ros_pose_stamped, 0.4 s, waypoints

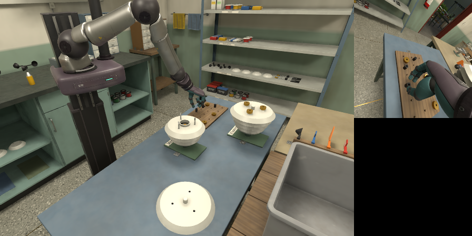R 253 520 52, -1 0 -100, 33 94 0, 18, tips 15 30 124, 24 63 125, 6 63 125, -10 40 66, -22 39 59. Base. Camera 1017 -152 577, -70 49 -51, 59 81 -3
pose: {position: {x: 0.2528, y: 0.5203, z: 0.0515}, orientation: {x: -0.170, y: -0.985, z: 0.001, w: 0.003}}
gripper: {position: 0.0184}
thumb: {thumb_x: 0.0153, thumb_y: 0.0300, thumb_z: 0.1241}
index: {index_x: 0.0238, index_y: 0.0634, index_z: 0.1255}
middle: {middle_x: 0.0063, middle_y: 0.0634, middle_z: 0.1252}
ring: {ring_x: -0.0100, ring_y: 0.0402, ring_z: 0.0659}
little: {little_x: -0.0216, little_y: 0.0391, little_z: 0.0594}
base: {forward: 0.0000, left: 0.0000, turn_left: 0.000}

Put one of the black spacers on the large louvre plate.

pose: {position: {x: 0.2538, y: 0.5188, z: 0.0313}, orientation: {x: -0.169, y: -0.986, z: -0.004, w: 0.002}}
gripper: {position: 0.0096}
thumb: {thumb_x: 0.0153, thumb_y: 0.0340, thumb_z: 0.1242}
index: {index_x: 0.0239, index_y: 0.0565, index_z: 0.1256}
middle: {middle_x: 0.0063, middle_y: 0.0574, middle_z: 0.1253}
ring: {ring_x: -0.0101, ring_y: 0.0404, ring_z: 0.0653}
little: {little_x: -0.0211, little_y: 0.0392, little_z: 0.0588}
base: {forward: -0.0001, left: 0.0001, turn_left: 0.000}
